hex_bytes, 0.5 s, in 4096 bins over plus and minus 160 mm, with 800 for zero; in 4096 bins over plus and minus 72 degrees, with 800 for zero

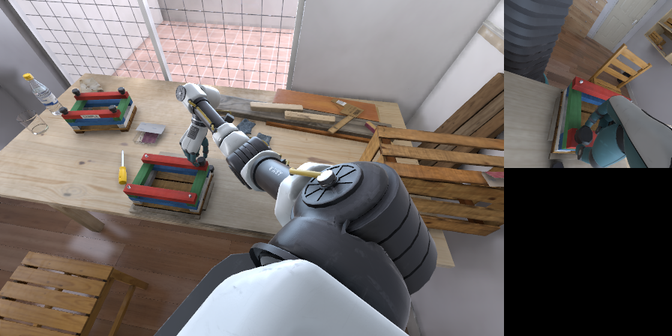R -186 634 498, 1 100 1, -53 1 -85, 17, tips 15 25 125, 15 69 126, 7 44 74, -10 40 66, -21 39 59. Base. Head -51 54. Camera 793, 0 81 59, 100 0 0

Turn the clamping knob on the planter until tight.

80F7FB8017EF800D99FFF8259647928316DF7938018017C28018007C38078037DE800800800800800
